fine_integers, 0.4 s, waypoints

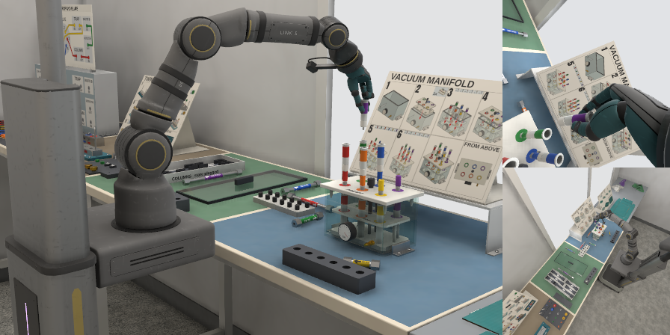R 594 -143 312, 11 -23 -97, 97 26 4, 5, tips 15 26 104, 15 48 105, 5 37 53. Base. Camera -653 -1241 553, 61 76 -23, 78 -63 0
59421,-14271,31247,17799,23028,-1717,467,1527,2566,10391,1504,4838,10540,522,3748,5306,0,0,0

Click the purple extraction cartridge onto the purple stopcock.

58447,-24830,29035,17834,22887,-1853,0,1628,3932,9974,1611,3518,10006,520,3697,5371,-1,1,0
